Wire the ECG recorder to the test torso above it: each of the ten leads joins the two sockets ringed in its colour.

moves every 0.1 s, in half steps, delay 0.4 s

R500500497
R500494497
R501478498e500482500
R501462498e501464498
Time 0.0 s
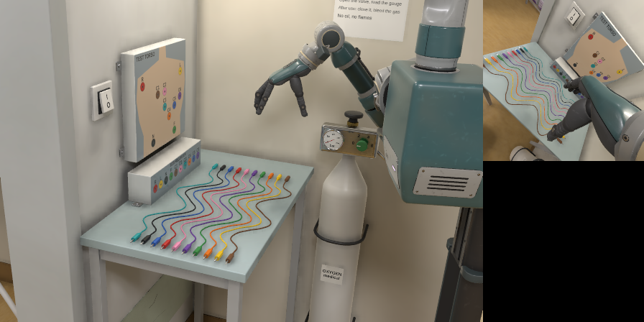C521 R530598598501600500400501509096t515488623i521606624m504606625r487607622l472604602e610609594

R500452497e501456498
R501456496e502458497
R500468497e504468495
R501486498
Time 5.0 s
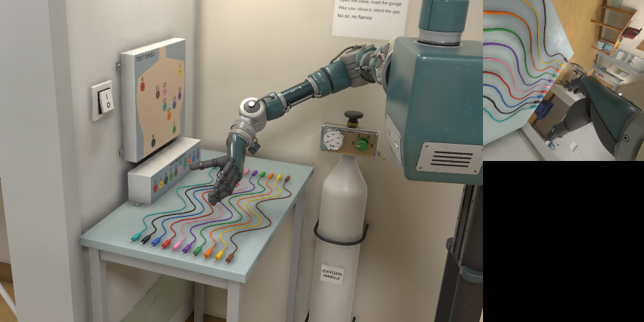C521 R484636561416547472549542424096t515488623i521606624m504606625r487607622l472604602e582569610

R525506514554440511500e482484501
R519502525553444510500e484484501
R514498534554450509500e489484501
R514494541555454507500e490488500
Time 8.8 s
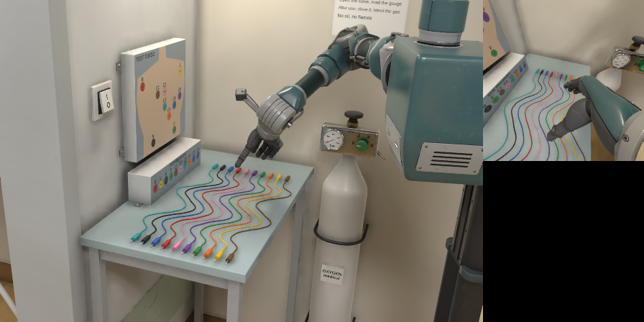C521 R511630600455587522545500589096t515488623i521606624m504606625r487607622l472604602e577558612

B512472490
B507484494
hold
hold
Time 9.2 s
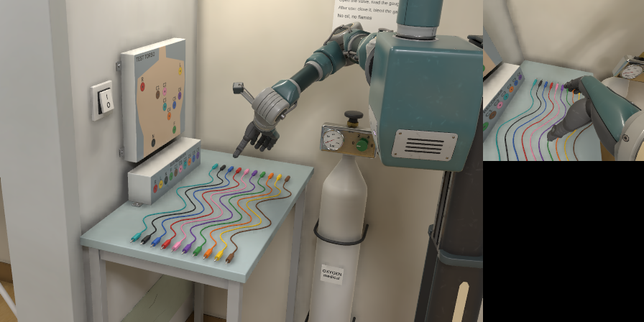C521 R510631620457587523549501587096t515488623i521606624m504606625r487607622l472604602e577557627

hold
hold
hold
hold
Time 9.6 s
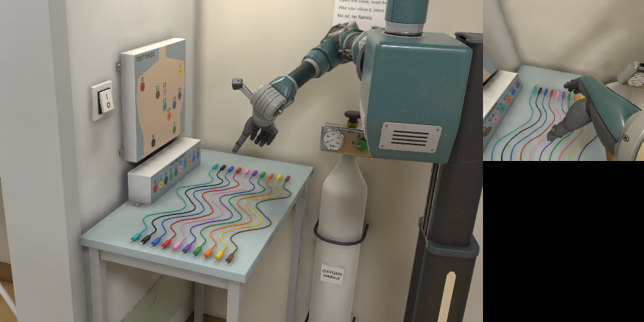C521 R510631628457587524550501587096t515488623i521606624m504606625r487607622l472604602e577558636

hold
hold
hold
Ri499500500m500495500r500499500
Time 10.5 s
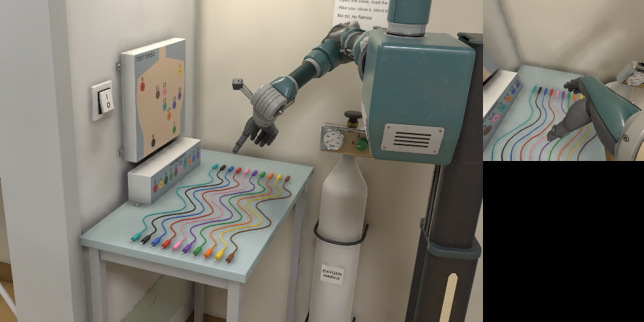C521 R510631627457587524550500587096t515488623i521606624m504605625r487606622l472604602e577558636

Rr501498482l501495473
hold
Rm500500499r500500495l501500498
Rr500500498l501500498
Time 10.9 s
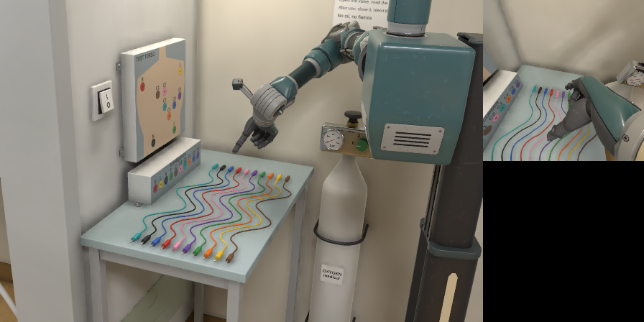C521 R510631627457587524550500587072t515488623i515605624m506546586r489541586l478543590e577558636

E502500
Rl500500498 E516496
Rr500501499 E536491
E549487
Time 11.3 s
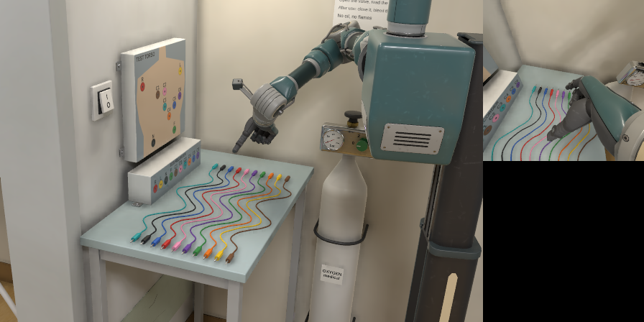C521 R510631627457587524550500587072t515488623i515605624m506544575r490540567l479538563e577558636

Rl500501499 E543489
hold
hold
hold
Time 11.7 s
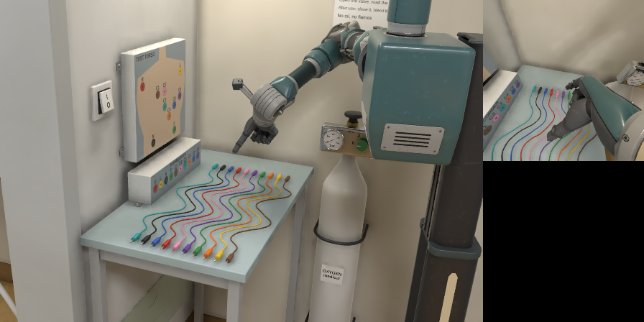C521 R510631627457587524550500587072t515488623i515605624m506544574r490540566l479538560e577558636

hold
hold
hold
hold
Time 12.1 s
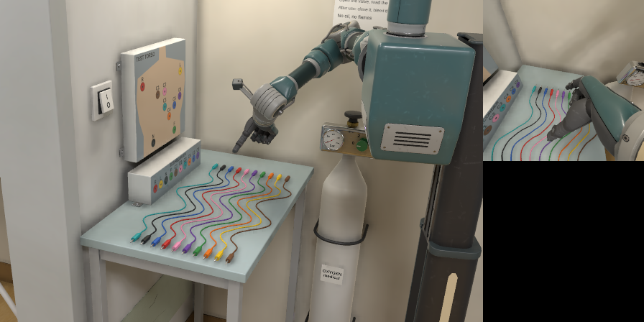C521 R510631627457587524550500587072t515488623i515605624m506544574r490541566l479539560e577558636

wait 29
R493506513499506499500t500502501i500492502
R481516527497514497500t500507502i500487502
R470526544496522496500t500512501i500484497
R463534553494526494500t500513501i500488494
R457538565494530491500i500490486
R454540570494532491500i501489486
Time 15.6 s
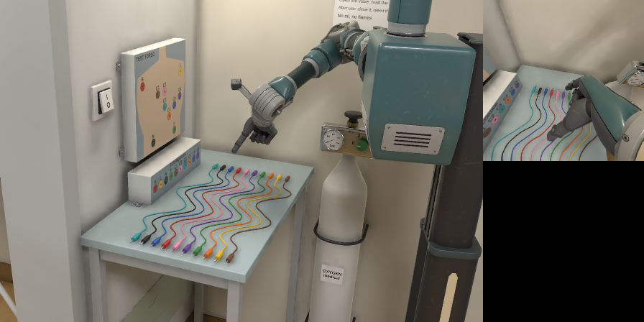C521 R509632629458587525552501585068t515489623i515601625m506544574r490541566l479539560e576558636

R453542572493534493500t500501497i501490490
R454542570493534493500t500505492i501497496
R458536566494532494500t500510485i500498499
R464530558496526496500t500511484i500498499
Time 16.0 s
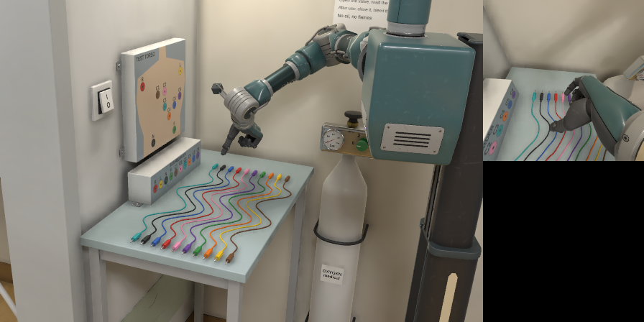C521 R501639641468590529568501573044t515504626i515581615m506544574r490541566l479539560e567560635

R473524546497520494500t501510489i500498500
R478518535499516496500t500501502i501495499m500500499
R486512522499512499500t500510500i502488496m500500497r500500498l500500498
R493506513t500501498i500500499m499500500r500500501l501500500
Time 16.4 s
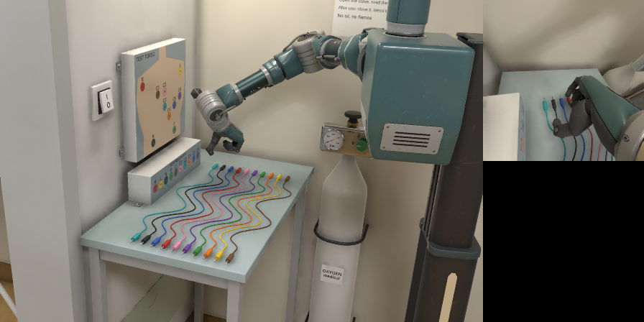C521 R492648655479593530583501556032t516512614i516575608m506544574r490541566l479539560e554564631

R497502506500504500500t501507495i501496499m500500499r500500499l500500499
Rt501512494i501492497m500500497r500500497l500500498
Rt500499500i499505502m500500501r500500501l500500501
Rt500494501m500500502r500500502
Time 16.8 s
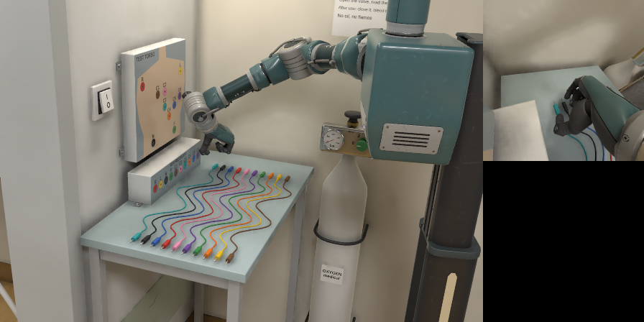C521 R488652662484594531589500546018t516521610i518566605m506544573r490541565l478539559e544568626

hold
Rm500500501
Rt500503500i500497500
R501506499500498500500t500503499i500497499
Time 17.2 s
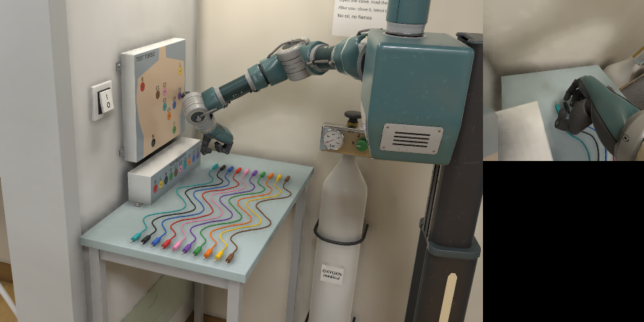C521 R488652663485594531589500545014t516526606i517567606m506543572r490540565l479539559e543569626

R501514499t501511497i502489496m500500498r500500498l500500498
R501526499500498500500t500501500i500499500m500500501r500499500l501500500
R501532499500498500500t501506499i501493498m500500499r500500499l500500499
R501532499t500497502i499503502m500500501r500500501l500500501
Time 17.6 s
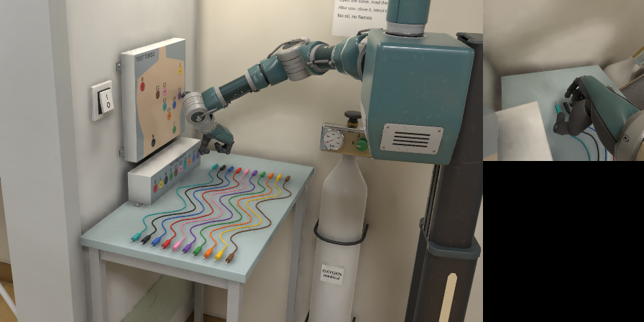C521 R488652663485594531589500545021t516521606i517572608m506543574r490541566l479539560e543569626

R500526497500498500500
R501518499
R501512499
Rt500499500
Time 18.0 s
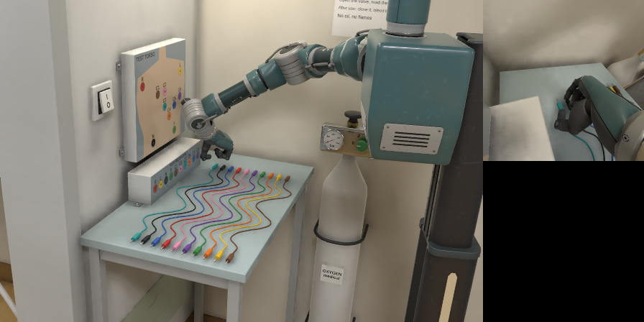C521 R488658663485594530588499547010t517529605i518565606m506543573r490540565l479539559e542571624

R501502496
hold
hold
hold
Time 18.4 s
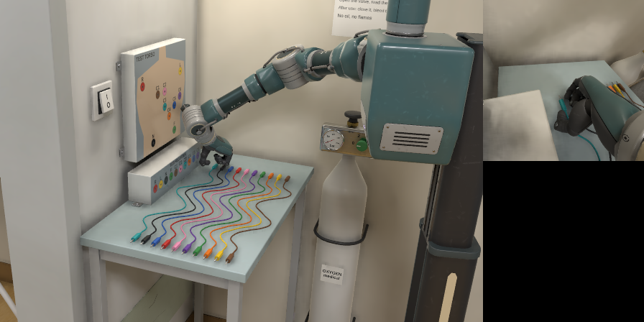C521 R487662664484594530588499548015t517525607i517568608m506543574r490540566l478539560e540574623

hold
hold
R504496499
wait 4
R500504497
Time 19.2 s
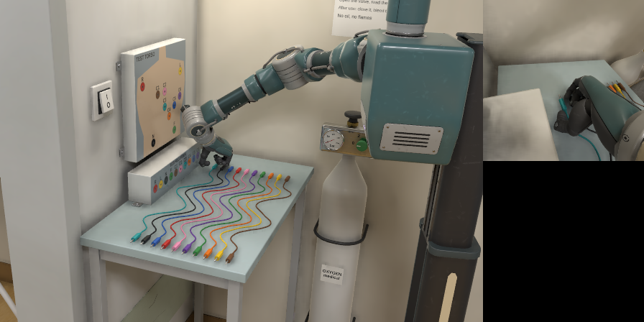C521 R488662663484594530588499548016t517525607i517568608m506543574r490540566l478539560e540574623

R500508497
R503510497
R503506497
R503504497
R501504499
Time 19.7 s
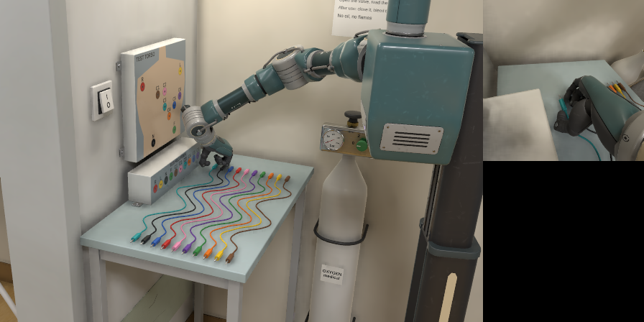C521 R488663664484594530588499548016t517525607i517568608m506543574r490540566l478539560e540574623

R501504499
R500506497
R501506496
R503498497
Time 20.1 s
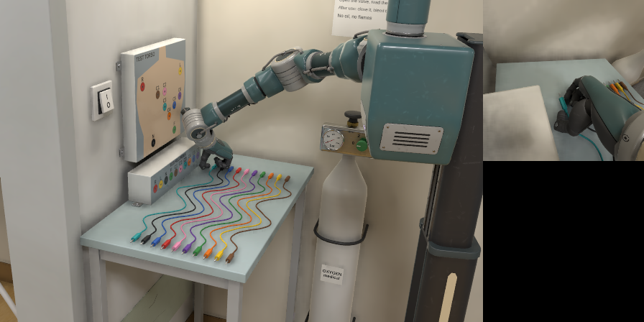C521 R488664663485594530588499548016t517525607i517568608m506543574r490540566l478539560e540575622

hold
hold
hold
hold
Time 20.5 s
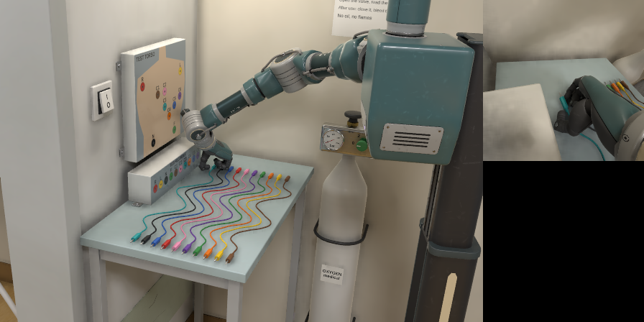C521 R487665664485594531588499548016t517525607i517568608m506543574r490540566l478539560e539576621

hold
Rt500501500
R501498496t501505500i501495500
hold
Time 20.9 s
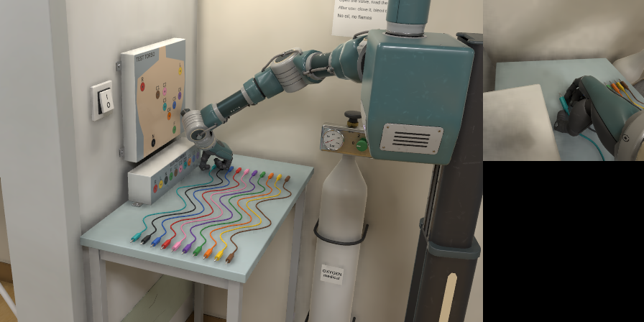C521 R488665664485594530588499548016t517525607i517568608m506543574r490540566l478539560e539576622

Ri500495500
Rt500502500i500495500
Ri501495500
Rt500502500i501495500
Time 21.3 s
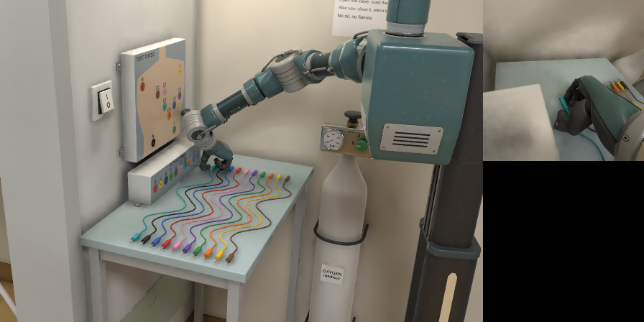C521 R488665663485594530588499548012t517528607i518566608m506543574r490540566l478539560e539576622

Rt500503500i501495500
Rt500504500i500495500
Rt500500499i500499499
Rt501505496i501494496m500500499r500500499l501500498
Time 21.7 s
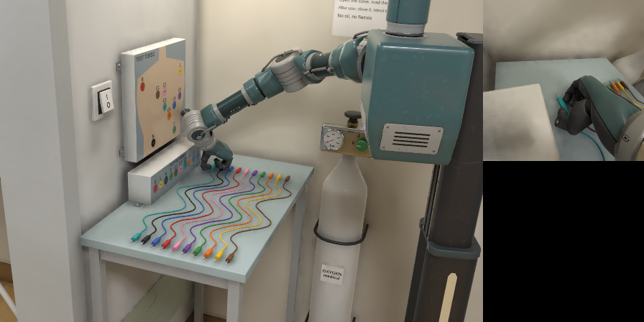C521 R488665663484594530588499548006t518531607i518560608m506543574r490540566l478539560e539576622

Rt501511493i502489492m500500497r500500497
Rt501514493i502487492l501500497
Rm500500497r500500497
Rt502515493i503486492m500500497r500500497l501500497
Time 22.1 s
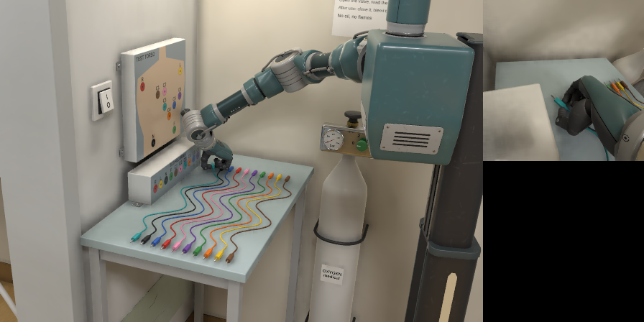C521 R488665663484594530588499548003t518532607i519557608m506543574r490540566l478539560e539576622

Rt502515492m500500497r500500497
Rm500500497r500500497l500500498
Ri503486491m500500497r500500497l500500498
hold
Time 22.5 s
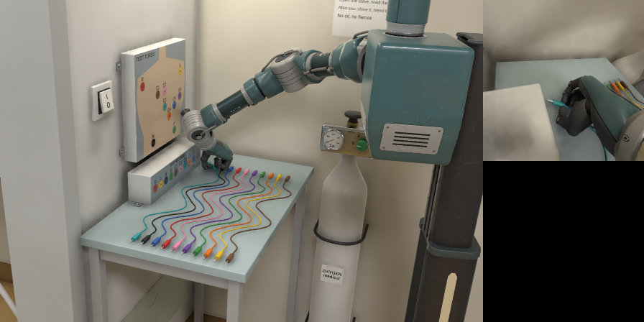C521 R488665663484594530588499548000t518534606i521556607m506543570r490540562l479539556e539576622

Rm500500497r500501498l500501498
hold
R503496497
R503490497m500501499r499501499l500501499
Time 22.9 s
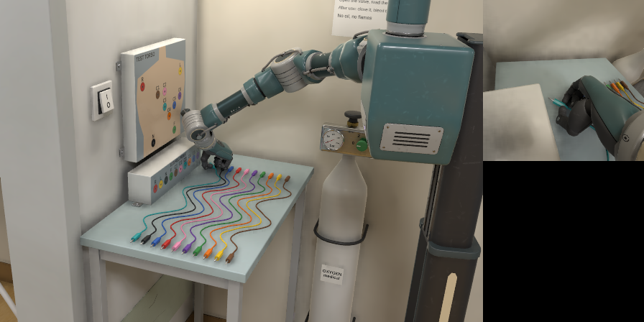C521 R488665663484594530588499548000t518534606i519556608m506543566r490540559l479539553e539576622

R503476497500498500500
R506460494501494501500
R510444485501484501500m500501499r500502499l500501499
R512436472503474503500
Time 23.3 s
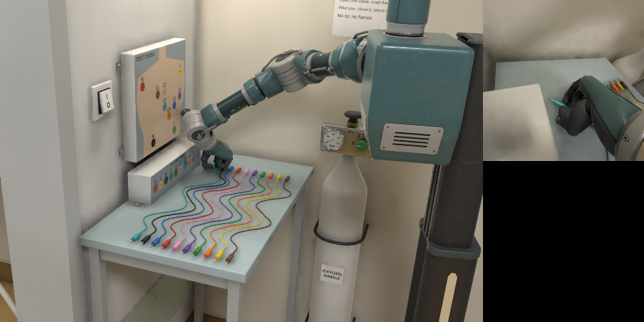C521 R488665663485594530588499548000t518534606i519556608m506543564r491541557l479540552e539576622

R508438459503468503500
R503450452503464503500
R499468448503462503500
R499482445503462503500
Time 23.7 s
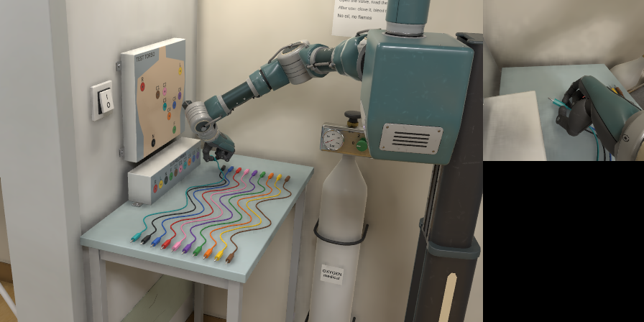C521 R488657661482594529584500554001t518534606i519556608m506545563r490542556l478542551e544571625

R495492443501462504500
R492500443501460504500
R489512446501462501500
R488524453501468501500
